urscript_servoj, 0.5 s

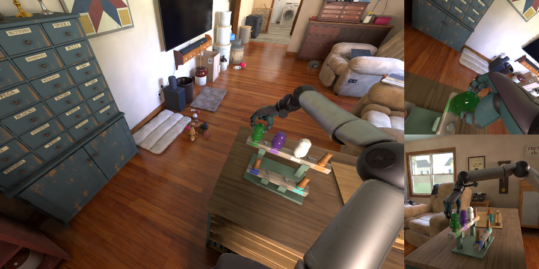R joints 15 50 44 58 -1 63 -63, 660 170 231, 0 -1 -100, 27 96 -1, 40, tips 16 18 124, 24 73 125, 6 73 125, -9 40 61, -21 40 55. Torso joints 625. Base. Camera 19 188 735, 66 30 -69, 41 -91 0
servoj([0.2614, 0.8737, 0.7721, 1.0121, -0.0088, 1.0957, -1.0954])
rq_move(148)
set_thumb([0.016, 0.018, 0.124])
set_index([0.024, 0.073, 0.125])
set_middle([0.006, 0.073, 0.125])
set_ring([-0.009, 0.040, 0.061])
set_little([-0.021, 0.040, 0.055])
set_torso([0.625])
set_base([0.000, 0.000, 0.0000])

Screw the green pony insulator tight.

servoj([0.0535, 0.5929, 0.3941, 1.3462, -0.0708, 0.6181, -0.2629])
rq_move(185)
set_thumb([0.018, 0.040, 0.120])
set_index([0.023, 0.062, 0.123])
set_middle([0.006, 0.063, 0.122])
set_ring([-0.009, 0.040, 0.057])
set_little([-0.021, 0.041, 0.052])
set_base([0.000, 0.000, 0.0003])
